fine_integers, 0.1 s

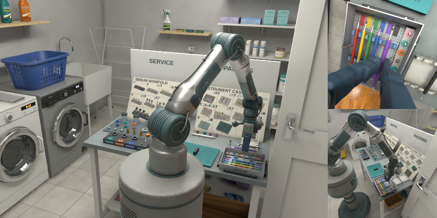R 531 -31 72, -15 -8 -99, 85 49 -17, 7. Base. Camera -596 -723 786, 59 71 -37, 77 -63 2
53127,-3052,7215,-15260,-26388,2211,668,0,0,0

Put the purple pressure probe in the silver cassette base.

52565,-3282,5327,-15195,-26277,2467,428,-6,2,-2
